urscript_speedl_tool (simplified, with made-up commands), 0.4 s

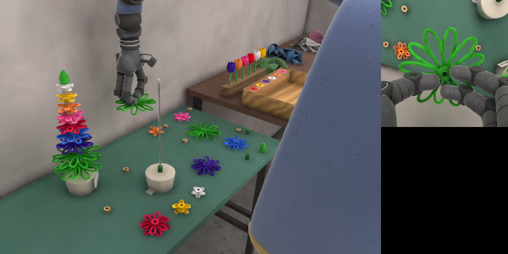R -176 472 1013, 0 100 0, -38 0 -93, 7, tips 0 -19 159, 15 17 161, -15 5 158. Camera 674, 1 49 87, 100 -3 0

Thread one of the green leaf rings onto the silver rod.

speedl(in_tool([0.047, 0.046, -0.221, 0.01, 0.01, 0.29]), a=5)
rq_move(255)
set_thumb([0.000, 0.000, 0.000])
set_index([0.000, 0.000, 0.000])
set_middle([0.000, 0.000, 0.000])
